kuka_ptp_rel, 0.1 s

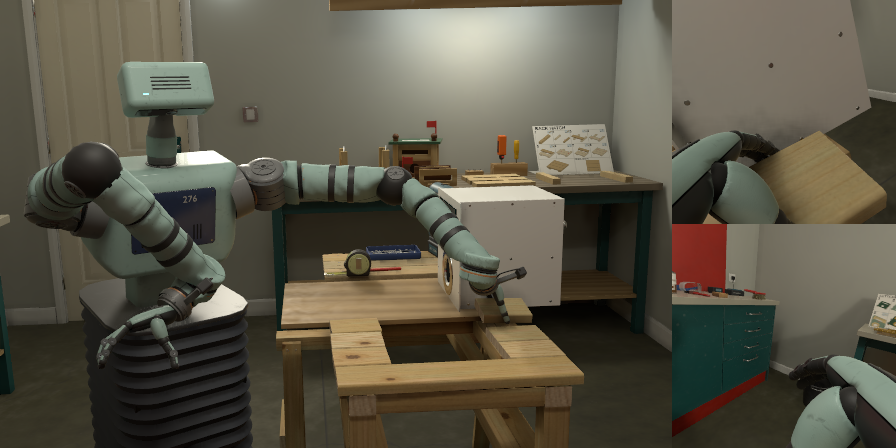R joints 119 28 -122 119 -137 126 2, 432 -187 890, 58 -33 -75, -29 -94 19, 81, tips 13 -19 99, 18 97 99, 3 98 101. L joints 75 76 -99 64 -144 108 -48, 442 657 814, 9 43 -90, 85 -50 -15, 81, tips 12 3 105, 18 -95 100, 4 -95 103. Torso joints 197. Base. Camera 1514 -483 1337, -83 53 -20, 54 84 -3

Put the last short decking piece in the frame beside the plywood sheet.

L: PTP_REL {A1 -0.80, A2 -0.84, A3 0.26, A4 -1.19, A5 0.32, A6 -0.81, A7 0.29}
L: GRIP(70.4)
